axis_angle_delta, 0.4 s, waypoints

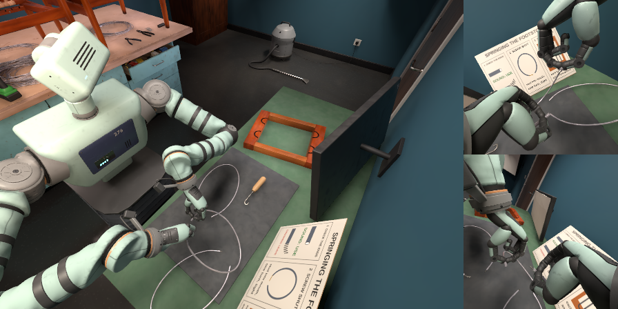R 484 -57 215, -9 32 -94, 67 72 18, 0, tips 15 32 90, 16 41 91, 5 38 53. L 451 4 162, 0 -35 -94, -99 -13 5, 0, tips 15 -32 90, 16 -42 91, 6 -38 51. Base. Camera 720 -182 834, -37 54 -76, 82 58 1

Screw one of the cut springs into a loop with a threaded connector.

right position: -1.7 0.7 3.0; rotation: 0.12 -0.15 -0.98 17.5; gripper: 0.0; thumb: 0.4 2.2 -1.7; index: 0.4 -1.8 -1.7; middle: 0.0 0.0 0.0
left position: -0.6 0.8 4.0; rotation: 0.39 0.87 -0.28 0.2; thumb: 0.1 -1.1 -0.6; index: 0.3 1.1 -0.8; middle: 0.0 0.0 0.0
base: 0.0 0.0 0.0
